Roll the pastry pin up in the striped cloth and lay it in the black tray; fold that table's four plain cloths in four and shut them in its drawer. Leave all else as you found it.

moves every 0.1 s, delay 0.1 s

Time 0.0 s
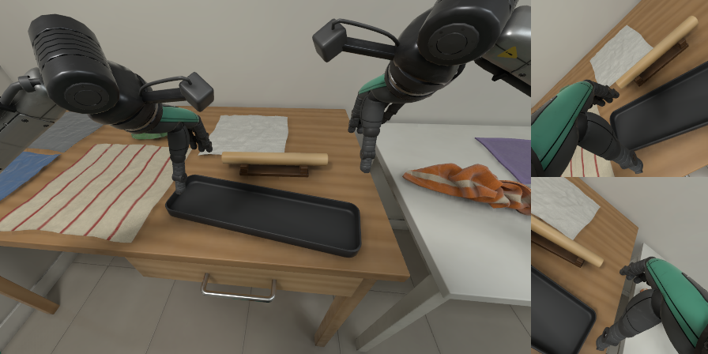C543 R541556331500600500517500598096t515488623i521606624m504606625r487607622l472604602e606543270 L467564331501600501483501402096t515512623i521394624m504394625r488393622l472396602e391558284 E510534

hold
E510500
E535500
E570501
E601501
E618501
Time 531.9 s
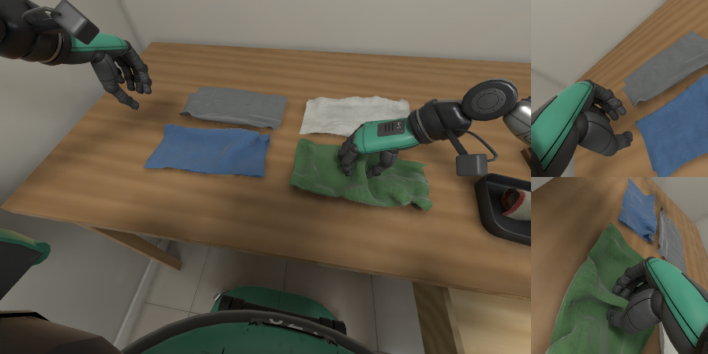C557 R548600317499600500405499532022t515527624i521564625m504564625r488563622l473565609e618561243 L439565343502600508479509403026t515474624i521432625m504433625r487432622l472430609e374520252 E511549

Rt502524492i499487496m500495498
Rt502520493r500497499l500498500
R501502500t501509497i500494498r500497500l500498500
R501502500t500502500i500496500m500499501l500498500
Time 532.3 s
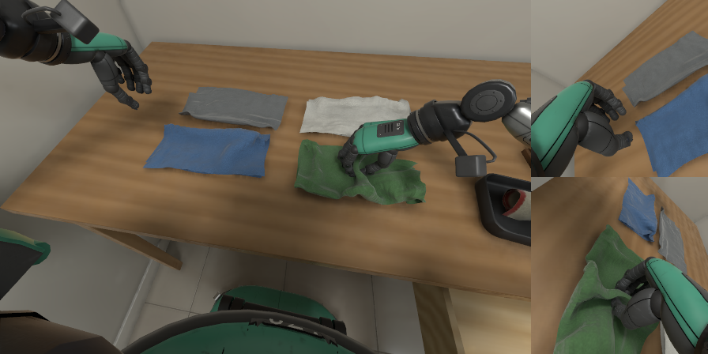C557 R548600317499600500405499532001t516542620i521556623m504560623r487559622l473561609e618561243 L439565342502600508479509403026t515474624i521432625m504433625r487432622l472430609e374520252 E511549

R500503500t500499501i500498500m500500501r500498500l500498500
Rt500497502r500497500l500497500
Rt499497502i500500501
R501503499t499496501i500501501m500501501
Rt499496501r500498499l500499500
Rt500496501l500499500
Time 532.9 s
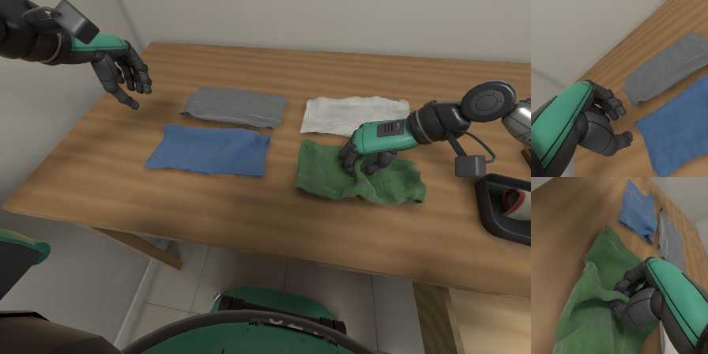C557 R548600317499600500405499532004t516538622i521555624m504559624r487555622l473557609e618561243 L439565343502600508479509403026t515474624i521432625m504433625r487432622l472430609e374520252 E511549

hold
Rt500496502i500502501m500501501
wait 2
Rm500500501r500499500l500499500
hold
Ri500501501
Rr500499500l500499500
Rt500502500i500498500m500499500
R501503500t501511496i500494498m500496499r500499500
R501502500t502520492i500489496m500494498r500499500l499499500
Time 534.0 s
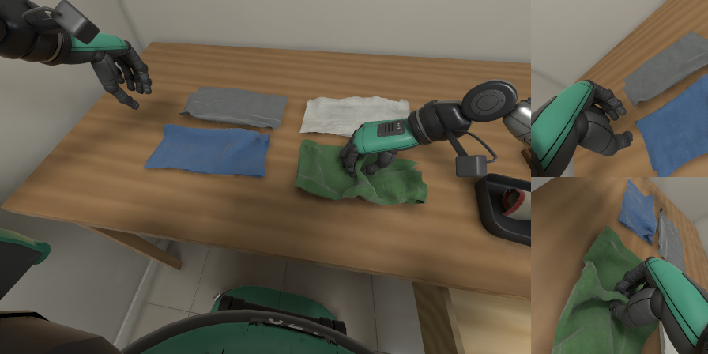C557 R548600317499600500405499532004t515538623i520554625m504558625r487553621l473555609e618561243 L439565343502600508479509403026t515474624i521432625m504433625r487432622l472430609e374520252 E511549

R501501500t502521491i500488495m500494498r500498500
Rl500499500
Rm500495498l500499500
Rt502520491i498487495r500498500l500498500
hold
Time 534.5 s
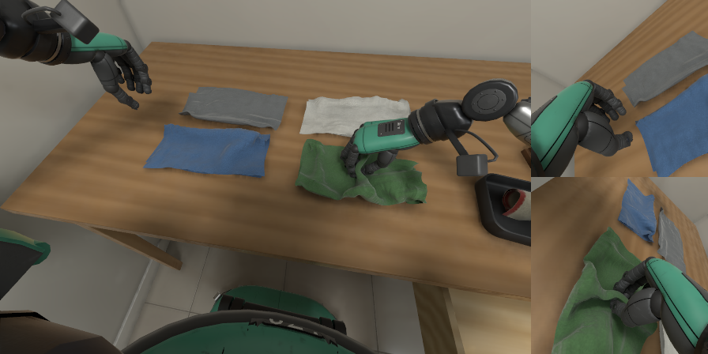C557 R548600317499600500405499532000t516540623i521554625m504554624r487551622l472552609e618561243 L439565343502600508479509403026t515474624i521432625m504433625r487432622l472430609e374520252 E511549

hold
Rt502521491
Ri499486495m501495498
hold
Rr500499500l500499500
Rt502522491i498486494
Rr500498500
R500499500
R500498499t502522490m500494498l500499500
R500496499t502522490i498485494
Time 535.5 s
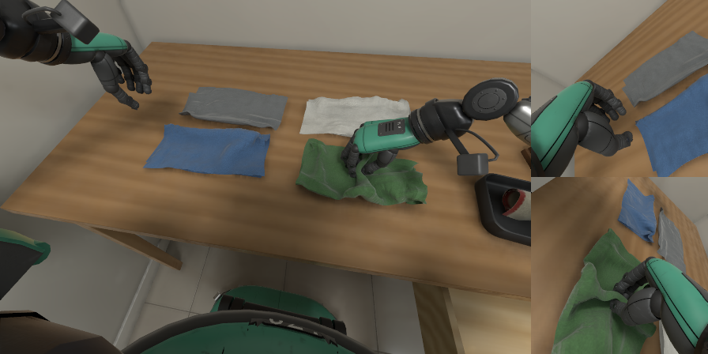C557 R548600317499600500405499532000t516540623i522554626m504554624r487549622l472551609e618561243 L439565342502600508479509403026t515474624i521432625m504433625r487432622l472430609e374520252 E511549

R500492499
R500488499
R500485500t502523490
R500484500
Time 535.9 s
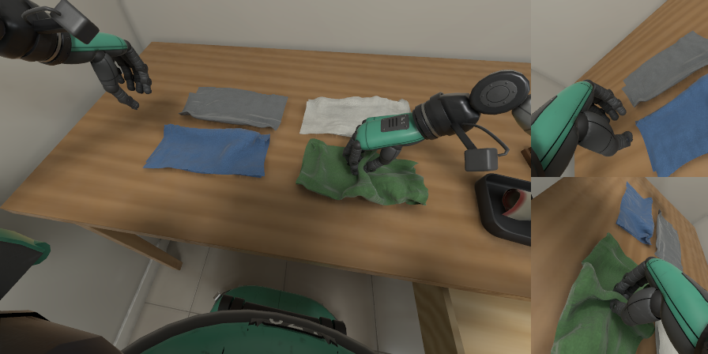C557 R548595317499600500405499532000t516540623i521554626m504553625r487548622l472550609e618560243 L439565342502600508479509403026t515474624i521432625m504433625r487432622l472430609e374520252 E511549

R500482500
R500481499i498484493m500494497r500499500l500499500
R500481499
R499482500
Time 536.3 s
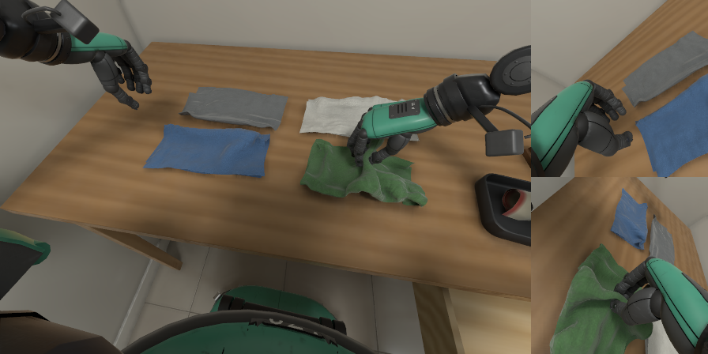C557 R548588316499600500405499532000t514541623i518554626m504553625r487548622l472550609e618558244 L439565342502600508479509403026t515474624i521432625m504433625r487432622l472430609e374520252 E511549

R499481500500500499500
R499481500
R499481499
R500481499
